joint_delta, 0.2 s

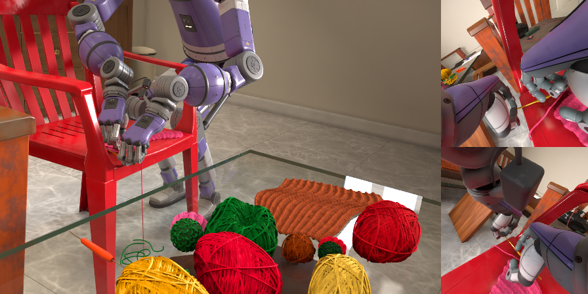R joints 99 -3 -98 62 -155 37 -111, 567 198 433, -1 19 -98, 87 48 8, 10, tips 17 29 106, 17 65 108, 7 43 73, -10 40 66. L joints 53 28 -14 86 21 -51 22, 601 270 414, 4 -9 -100, -99 -11 -3, 0, tips 17 -39 106, 20 -50 108, 6 -44 66, -10 -42 58. Torso joints 143. Camera 1400 1040 836, -80 -51 -31, -56 83 8

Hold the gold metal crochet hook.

R502514519526505519483501t500500501i500500500m500500500r500500500 L500500500499499500500501t502497499i500503498m500500500r500500500
